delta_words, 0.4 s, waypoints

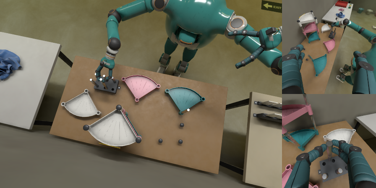R -253 970 311, -40 54 -74, -89 -2 46, 10, tips 0 -13 146, 12 14 147, -12 14 147. L 399 630 335, -81 58 -8, -10 0 99, 126, tips 0 75 145, 12 -74 147, -12 -74 147. Base. Camera 1208, -1 98 22, 100 1 0

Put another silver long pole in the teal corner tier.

R right 125 up 14 near 17 ccw 28 close 10t500517492i500485494m500488495 L right 0 B500500500
